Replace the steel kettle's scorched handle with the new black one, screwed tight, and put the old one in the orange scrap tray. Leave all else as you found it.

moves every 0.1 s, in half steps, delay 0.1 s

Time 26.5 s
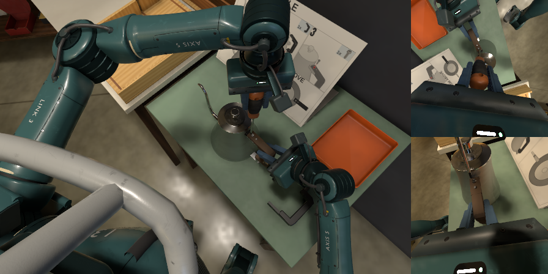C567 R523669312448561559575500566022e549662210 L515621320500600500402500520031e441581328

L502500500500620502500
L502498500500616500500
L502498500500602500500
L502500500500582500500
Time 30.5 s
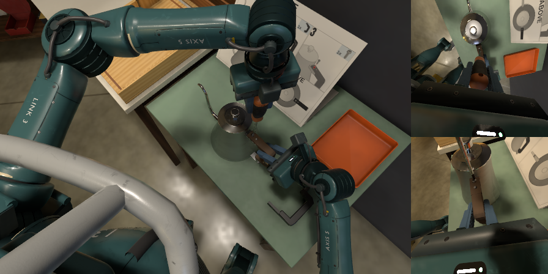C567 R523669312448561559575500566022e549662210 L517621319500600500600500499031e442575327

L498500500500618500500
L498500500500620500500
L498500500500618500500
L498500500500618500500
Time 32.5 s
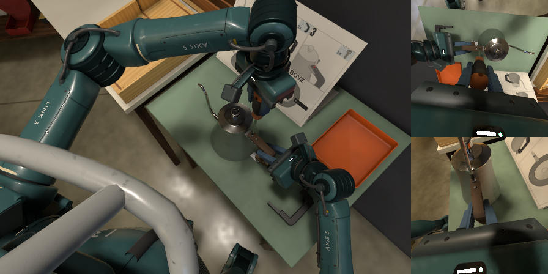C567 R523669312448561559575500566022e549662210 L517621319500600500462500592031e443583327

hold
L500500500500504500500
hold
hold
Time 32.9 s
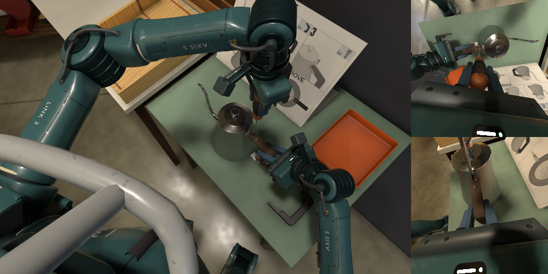C567 R523669312448561559575500566022e549662210 L517621319500600500470500595031e443583327

L500508500
L502516500500492500500
L500512502500450500500
L500506502500408500500
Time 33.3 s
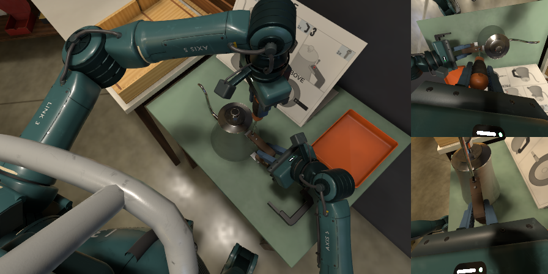C567 R522669312448561559575500566022e549662210 L517623319500600501456499590031e444583327

L500506502500386500500
L500506502500382500500
L499506502500382498500
L499506502500382498500
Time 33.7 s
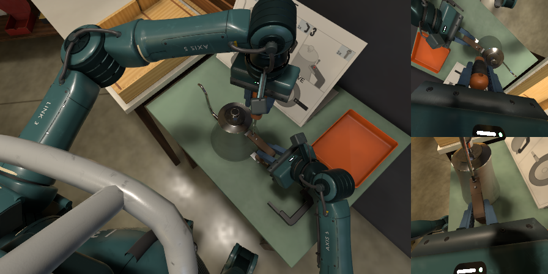C567 R522669312448561559575500566022e549662210 L517623320499600500403499526031e443582328

L498506500500382500500
L498506500500382500500
L498506500502382500500
L498506500502380500500
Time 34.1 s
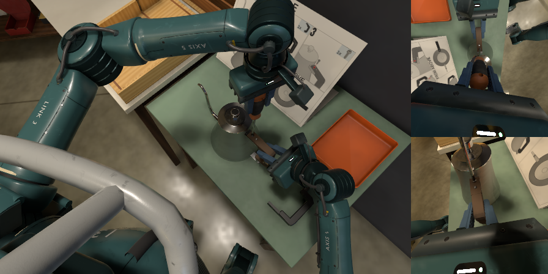C567 R522669312448561559575500566022e549662210 L516623320499600500418500442031e442581328

L498506499500382500500
L498506499500382500500
L500506498500382500500
L500506498500380500500
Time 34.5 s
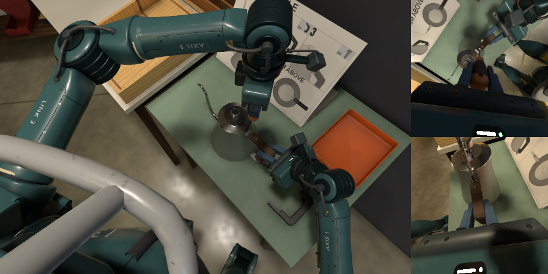C567 R522669312448561559575500566022e549662210 L516623319500600500492500400031e442580328

L500506498502382500500
L501506498502382500500
L501506498500380500500
L502506500500380500500
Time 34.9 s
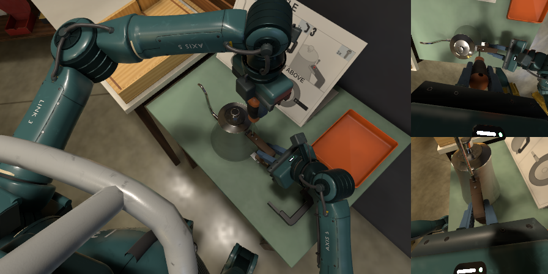C567 R522669312448561559575500566022e549662210 L516623319500600500572500430031e442579328

L502506500500382500500
L504506499500382500500
L504504499500382500500
L504504499500392500500
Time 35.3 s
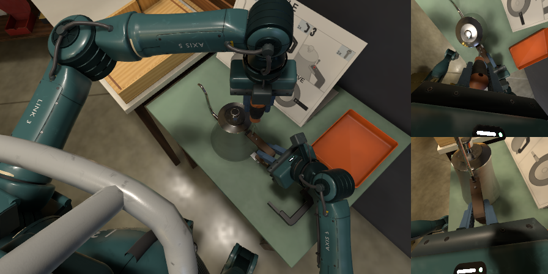C567 R522669312448561559575500566022e549662210 L516623319500600500599500510031e442577327

L502496500500438500500
L502488500500494500500
L500488500500554500500
L498494500500598500500
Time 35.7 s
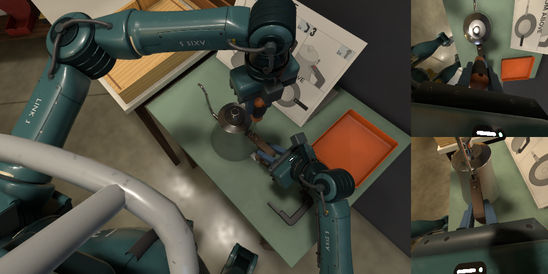C567 R523669312448561559575500566022e549662210 L517621319500600500596500528031e442576327

L496500501500614500500
L496500501500618500500
L496500501500618500500
L499500502500620500500
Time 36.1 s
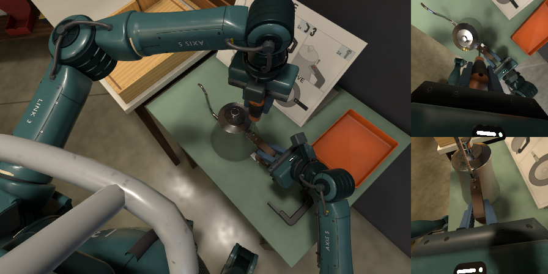C567 R523669312448561559575500566022e549662210 L516621319500600500578500438031e442578327

L499500502498620500500
L500500502498618500500
L500500502500618500500
L500500502500618500500
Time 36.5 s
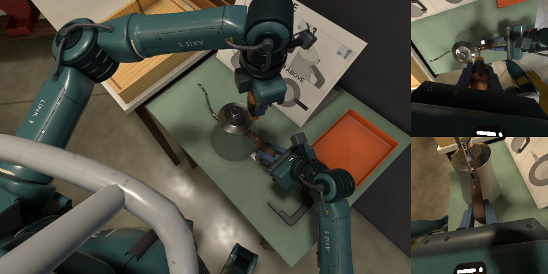C567 R523669312448561559575500566022e549662210 L516621319500600500512500401031e442579328

L500500502500618500500
L503500503500618500500
L502500501500620500500
L502500501498620500500
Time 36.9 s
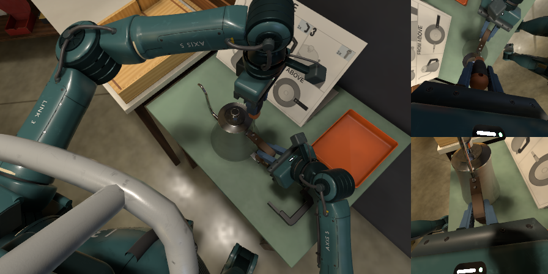C567 R523669312448561559575500566022e549662210 L516621320500600501423500437031e442581328

L502500501498618500500
L502500500500618500500
L502498500500618500500
L504498499500620500500
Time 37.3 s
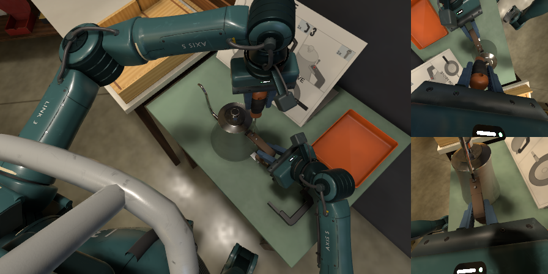C567 R523669312448561559575500566022e549662210 L517621320500600500402500520031e443582328

L503500497500620500500e498484499
L501500496500616500500
L500498498500602500500
L500500500498582500500
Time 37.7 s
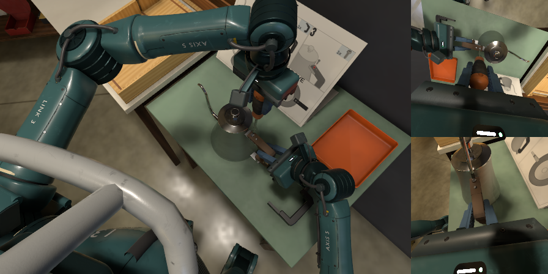C567 R523669312448561559575500566022e549662210 L517621319500600500450500586031e443581327

L502500500498548500500
L500500498500516500500
L500500498
hold
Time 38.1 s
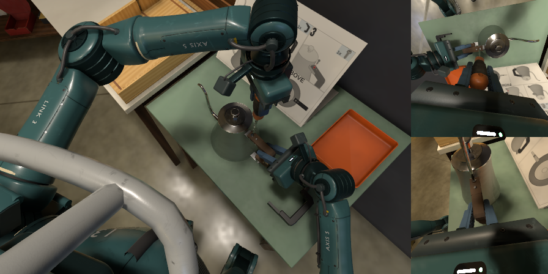C567 R523669312448561559575500566022e549662210 L517621319500600500469500595031e443581327

L500500502500500500500
hold
hold
hold
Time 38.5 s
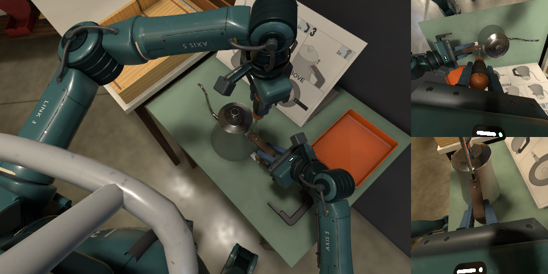C567 R523669312448561559575500566022e549662210 L517621319500600500469500595031e443581327

L500508500
L500514500500492500500
L499512502500452500500
L499506502500408500500
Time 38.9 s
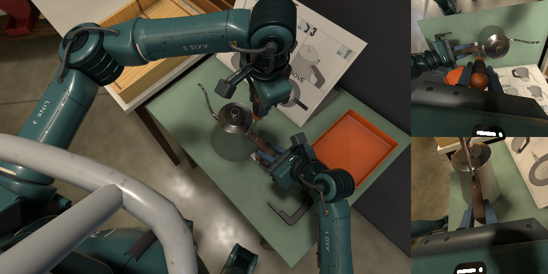C567 R522669312448561559575500566022e549662210 L517623319500600500455500590031e443582327

L499506504500388500500e498492500
L499506504500382500500
L499506502500382500500
L499506502502382500500
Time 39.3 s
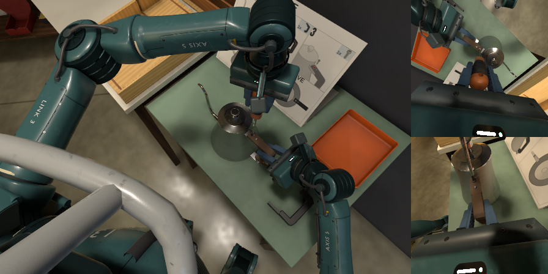C567 R522669312448561559575500566022e549662210 L517623320500600500403500525031e443580327

L499506502502382500500
L497506503500382500500
L496506501501382498500
L498504500502380500500
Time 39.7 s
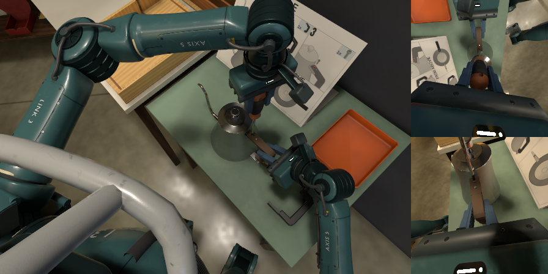C567 R522669312448561559575500566022e549662210 L516623320500600500418500442031e441579328

L500504500502382500500
L500504500502382500500
L498504499502382500500e494486499
L500504498502382500500
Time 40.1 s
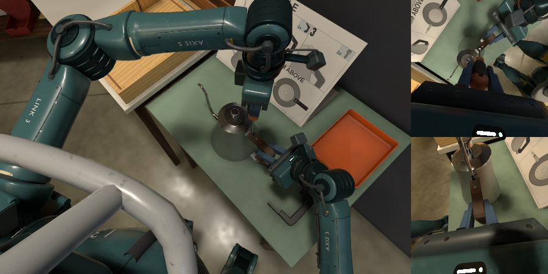C567 R522669312448561559575500566022e549662210 L516623320500600500482500402031e441577328

L500504498502382500500
L502504500500382500500
L502504500500382500500
L502504500502382500500
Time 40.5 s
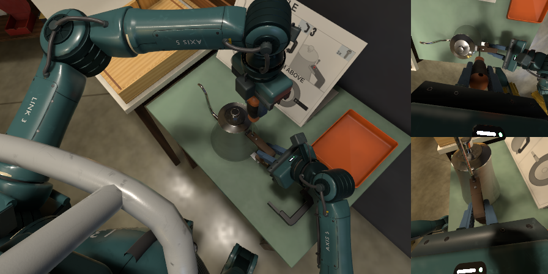C567 R522669312448561559575500566022e549662210 L516623319500600499572500430031e441574327

L503504497502382500500
L504504499500382500500
L504504501500382500500
L504502501500390500500e502480493
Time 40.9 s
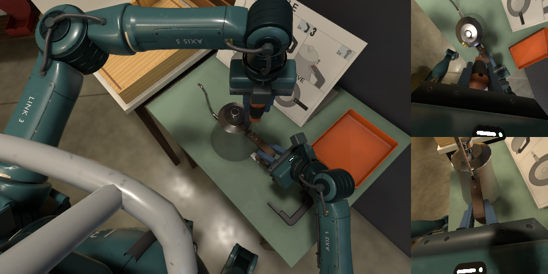C567 R522669312448561559575500566022e549662210 L516623319500600500599500510031e441571326

L502494500502438500500
L500488500502496500500
L498488500500556500500
L498494500500598500500
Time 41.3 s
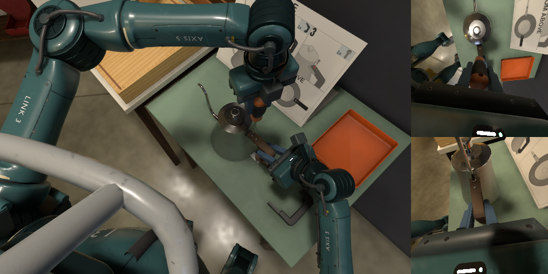C567 R523669312448561559575500566022e549662210 L516621319500600500598500519031e441569326

L498500500500614500500
L498500500500618500500
L499500502500618500500
L497500503500618500500
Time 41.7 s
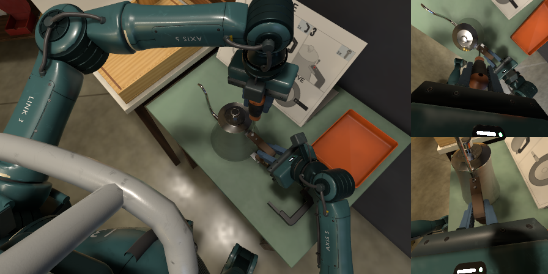C567 R523669312448561559575500566022e549662210 L516621319500600500578500437031e441573327

L499500502500618500500
L500500502500620500500
L501500504500618500500
L501500504500618500500
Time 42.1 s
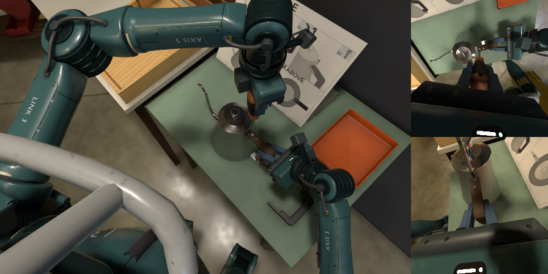C567 R523669312448561559575500566022e549662210 L516621320500600500512500401031e441575327

L500500502500620500500
L502500501500620500500
L502500501500618500500
L502500501500618500500
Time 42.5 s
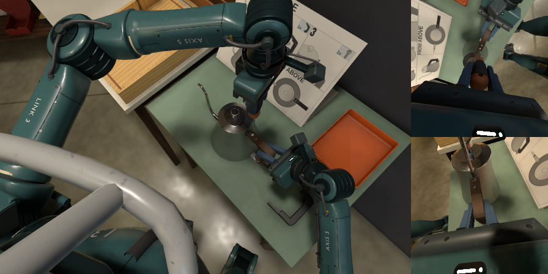C567 R523669312448561559575500566022e549662210 L516621320500600500423500436031e441578328

L502500500500620500500
L504500499500620500500
L504500499500618502500
L502500500500618502500
